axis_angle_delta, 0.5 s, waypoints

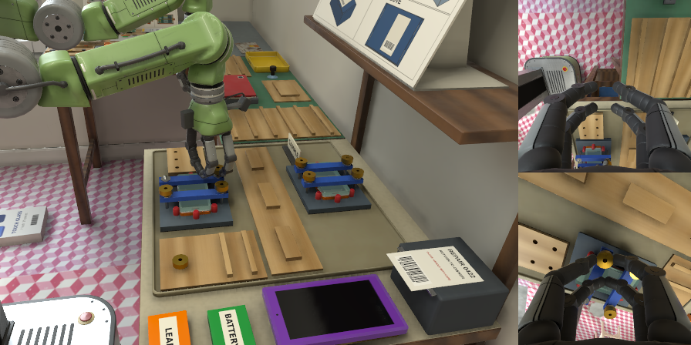R 491 -88 68, 2 1 -100, 41 -91 0, 19, tips 19 -17 146, 18 18 146, -18 6 143, -18 -6 143. L 500 217 121, 0 0 -100, 100 -4 0, 21, tips 19 19 147, 18 -18 146, -18 -18 146, -18 18 146. Base. Camera 409 -824 512, 21 83 -52, 98 -21 5

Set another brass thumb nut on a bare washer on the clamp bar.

right position: -0.1 0.4 0.0; rotation: 0.00 0.01 -1.00 12.3; gripper: 0.4; thumb: 0.0 1.3 -0.5; index: 0.0 -2.0 -0.7; middle: 0.0 -0.8 -0.4; ring: 0.0 0.8 -0.4
left position: 0.0 0.0 0.0; thumb: 0.0 0.0 0.0; index: 0.0 0.0 0.0; middle: 0.0 0.0 0.0; ring: 0.0 0.0 0.0
base: 0.0 0.0 0.0
